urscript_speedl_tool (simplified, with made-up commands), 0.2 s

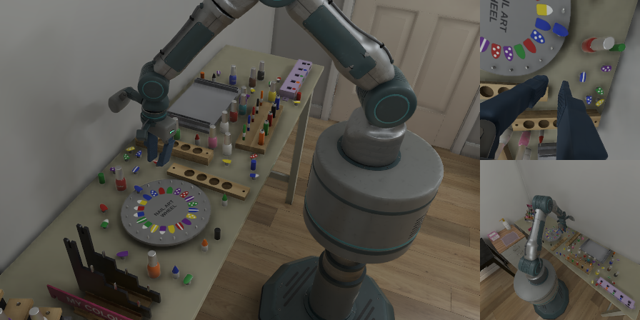R -202 791 936, -9 100 4, -83 -9 55, 22. Base. Camera 1672, 3 64 76, 100 -5 0

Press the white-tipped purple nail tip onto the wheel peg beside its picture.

speedl(in_tool([-0.221, 0.015, -0.029, -0.06, 0.06, -0.38]), a=5)
rq_move(192)
set_base([0.000, 0.000, 0.00])
